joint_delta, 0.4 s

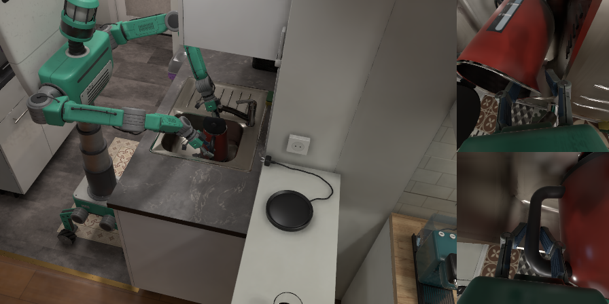R joints 90 -8 47 68 48 46 -74, 657 38 -29, 70 7 -71, -11 99 0, 24. L joints 113 18 22 90 -98 -6 94, 639 221 12, 45 -26 -85, -11 93 -34, 45. Torso joints 413. Base. Camera 1034 -1369 1480, -14 68 -72, 97 26 5

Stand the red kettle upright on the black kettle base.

R500501500502498499502477 L497504506499486494507455
